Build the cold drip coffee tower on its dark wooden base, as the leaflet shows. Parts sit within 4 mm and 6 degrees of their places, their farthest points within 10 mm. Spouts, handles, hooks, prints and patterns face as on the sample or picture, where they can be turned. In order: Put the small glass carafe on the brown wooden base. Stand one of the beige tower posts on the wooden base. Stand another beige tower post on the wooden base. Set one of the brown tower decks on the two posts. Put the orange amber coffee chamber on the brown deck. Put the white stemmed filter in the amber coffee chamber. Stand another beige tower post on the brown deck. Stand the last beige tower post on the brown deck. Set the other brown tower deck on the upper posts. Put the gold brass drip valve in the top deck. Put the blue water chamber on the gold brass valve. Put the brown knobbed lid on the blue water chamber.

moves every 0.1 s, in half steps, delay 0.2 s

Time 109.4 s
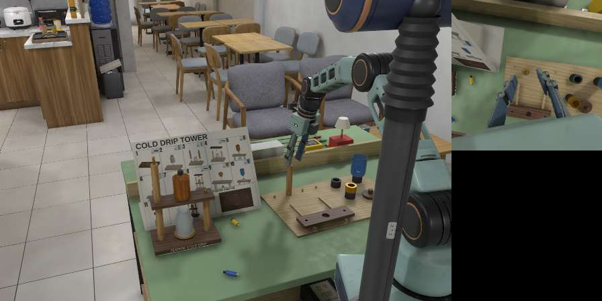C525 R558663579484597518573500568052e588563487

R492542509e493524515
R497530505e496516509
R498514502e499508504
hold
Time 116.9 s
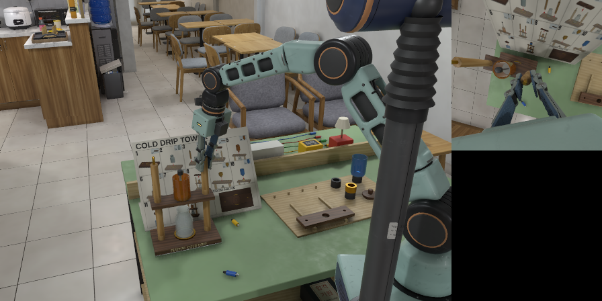C525 R482635522482597518570500572021e558546454

R502512500
R502506500498500498527
R502504500
R500502500
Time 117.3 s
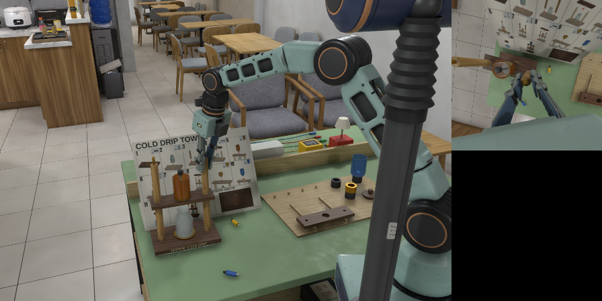C525 R482636522482597517570500572022e558547454

hold
hold
hold
hold
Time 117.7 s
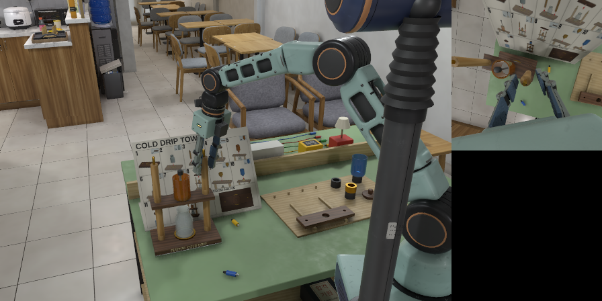C525 R482636522483597517570500572048e558547454

hold
R503484496
R507466493
R510442490
R513428488
R517422487
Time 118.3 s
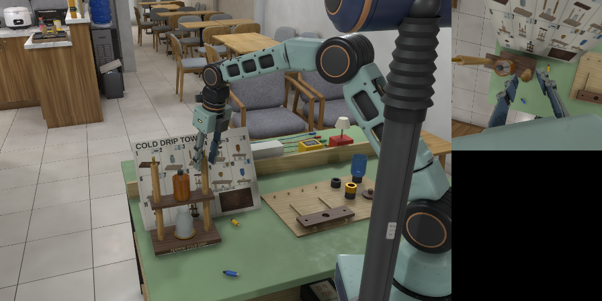C525 R483629521483597517570500572048e560544452

R522428490500498500528
R539454498500490502500
R558482508499484504500
R579508514499476504500
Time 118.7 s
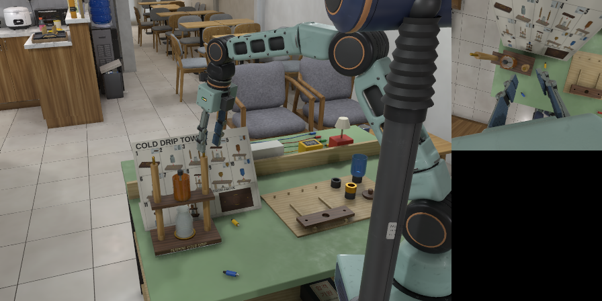C525 R489614519481597517567500574059e566539448

R591526517501472504500
R596540520501470504500
R594544519501470506500
R592548519499470506500
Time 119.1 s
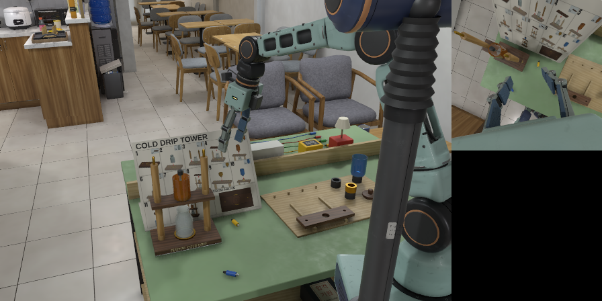C525 R508619522475596513551502586076e579534446

R590550518499472504500
R590552518501472504500
R590554518501472504500
R588556520501472504500
